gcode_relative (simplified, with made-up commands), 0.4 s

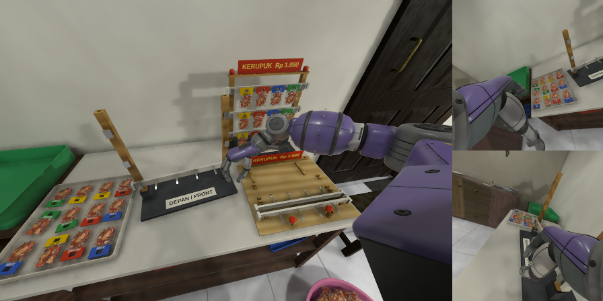R 441 -247 869, -14 29 -95, 55 82 16, 20, tips 15 30 124, 21 64 125, 4 64 125, -12 65 121. L 356 343 1140, 0 0 -100, -100 0 0, 96, tips 15 12 123, 21 -106 124, 4 -106 125, -13 -107 122. Base. Head -32 40. Camera 172 -45 1276, 65 -41 -64, -53 -85 0

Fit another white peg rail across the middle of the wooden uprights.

T1 G91 G1 X-43.1 Y-64.2 Z-19.8 A5.1 B-2.9 C27.7 S19.2
